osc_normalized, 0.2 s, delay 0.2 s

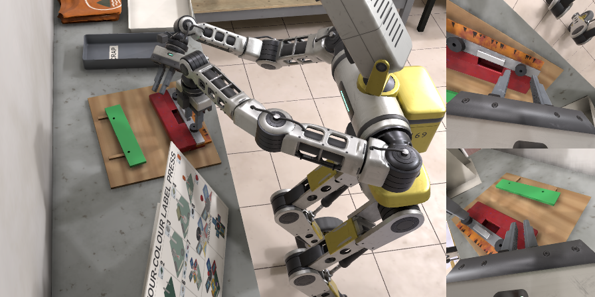R 570 -296 71, 45 70 -56, 84 -54 0, 14. L 480 -150 83, 0 0 -100, -45 89 0, 42. Base. Camera 616 981 1314, -13 -63 -77, -99 14 5

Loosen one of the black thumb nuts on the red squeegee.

[0.001, -0.004, -0.040, 0.000, 0.000, 0.000, 0.74, -0.005, 0.002, -0.032, -0.010, -0.003, 0.039, 0.30, 0.000, 0.000, 0.000]
